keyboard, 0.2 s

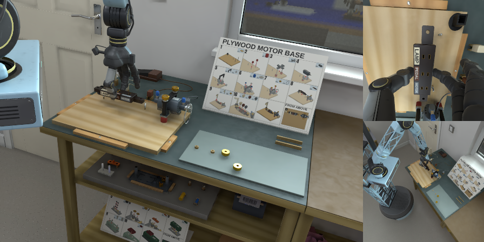R -191 536 1185, 0 100 0, 37 0 93, 39, tips 0 -33 175, 30 95 176, 0 29 178, -30 94 176. Base. Camera 615, 4 48 88, 100 -8 0

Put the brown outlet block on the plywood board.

> d4 f4 w11 x15
